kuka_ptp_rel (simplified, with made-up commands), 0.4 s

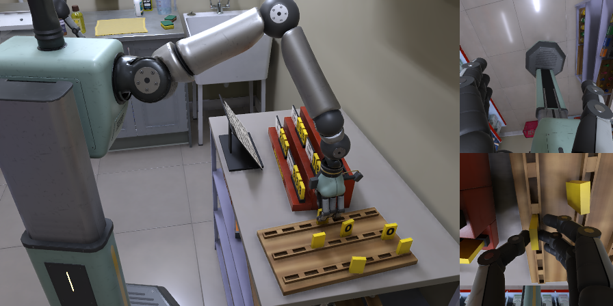R joints -23 123 -91 100 27 20 -101, 36 -715 76, 0 -1 -100, -94 -35 0, 6, tips 0 -15 145, 23 18 147, 0 8 147, -23 18 147. L joints 156 33 -116 121 -75 53 -97, 381 150 433, 0 0 -100, 0 -100 0, 126, tips 0 76 145, 23 -74 147, 0 -74 147, -23 -74 147. Torso joints 793. Base. Camera -849 -524 890, 82 8 -57, 9 -100 0

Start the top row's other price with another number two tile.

R: PTP_REL {A1 4.25, A2 8.94, A3 -2.42, A4 1.91, A5 -1.50, A6 7.53, A7 16.15}
R: GRIP(0.0)
L: PTP_REL {A1 0.03, A2 0.02, A3 0.04, A4 0.05, A5 0.00, A6 0.02, A7 0.05}
